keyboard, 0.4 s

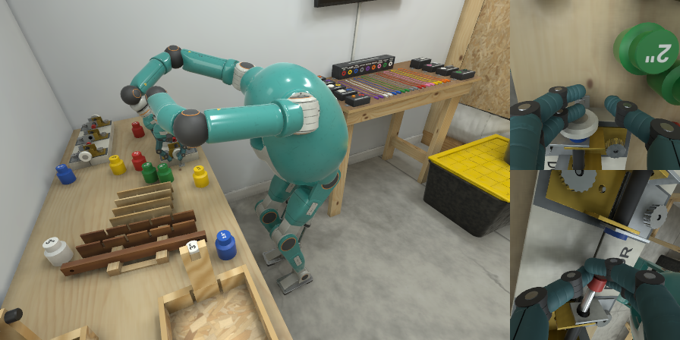R -399 520 1016, 37 91 19, 62 -40 68, 0, tips 0 -10 144, 12 -2 140, -12 17 148. L -348 519 861, 0 100 0, -94 0 -35, 20, tips 0 19 146, 12 -18 147, -12 -18 147. Base. Camera 1443, -4 57 82, 100 7 0

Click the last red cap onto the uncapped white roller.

R> d2 f1 s5 x1 L> a1 w2
